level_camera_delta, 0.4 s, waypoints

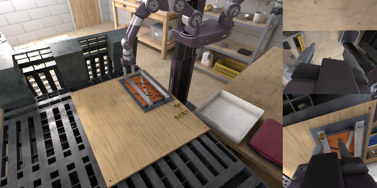R -98 686 1037, 1 100 1, 90 -1 44, 49. L 1022 465 1382, 0 100 0, -87 0 -50, 94. Base. Camera 1672, -1 65 76, 100 1 0

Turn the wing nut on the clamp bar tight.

R468500539499475501501 L499500500500500500500 B500500500
